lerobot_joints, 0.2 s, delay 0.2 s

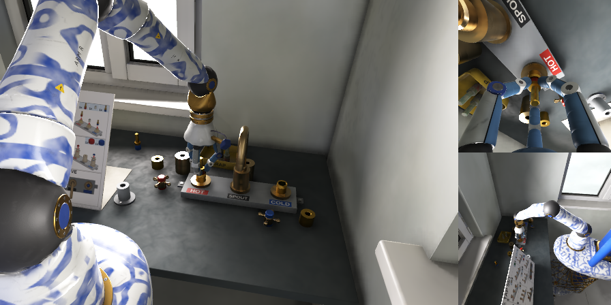R joints -29 50 -36 95 37 49 -152, 559 35 71, 0 0 -100, -64 77 0, 15, tips 0 -15 146, 13 7 147, -14 8 146. Torso joints 559. Base. Camera -78 -299 564, 79 32 -52, 40 -91 6
{"j1.pos": -29.5, "j2.pos": 49.6, "j3.pos": -36.3, "j4.pos": 94.5, "j5.pos": 36.6, "j6.pos": 48.6, "j7.pos": -151.9, "grip.pos": 10, "thumb_x.pos": 0.0, "thumb_y.pos": -14.8, "thumb_z.pos": 146.0, "index_x.pos": 13.2, "index_y.pos": 7.2, "index_z.pos": 146.5, "middle_x.pos": -13.8, "middle_y.pos": 8.1, "middle_z.pos": 146.0, "t1.pos": 559.0, "forward.pos": 0.0, "left.pos": 0.0, "turn_left.pos": 0.0}

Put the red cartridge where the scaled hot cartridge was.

{"j1.pos": -29.4, "j2.pos": 49.7, "j3.pos": -36.2, "j4.pos": 94.4, "j5.pos": 36.3, "j6.pos": 48.6, "j7.pos": -152.2, "grip.pos": 13, "thumb_x.pos": 0.0, "thumb_y.pos": -17.6, "thumb_z.pos": 146.3, "index_x.pos": 14.4, "index_y.pos": 8.4, "index_z.pos": 146.6, "middle_x.pos": -15.3, "middle_y.pos": 9.2, "middle_z.pos": 146.0, "t1.pos": 558.9, "forward.pos": -0.1, "left.pos": 0.1, "turn_left.pos": 0.0}
